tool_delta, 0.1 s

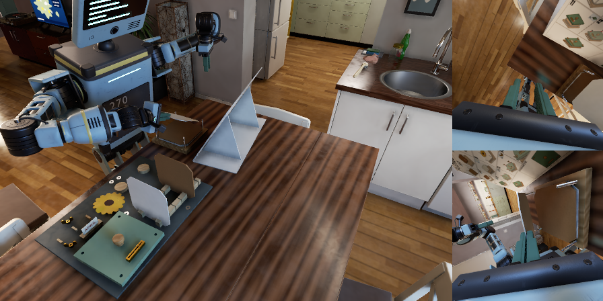R -241 624 998, 42 45 79, -21 89 -40, 1. L -94 563 1337, 1 100 -1, -17 -1 -99, 29. Base. Camera 780, 0 63 78, 100 0 0

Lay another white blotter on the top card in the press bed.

R500503502500500500499 L500500500 B500500500
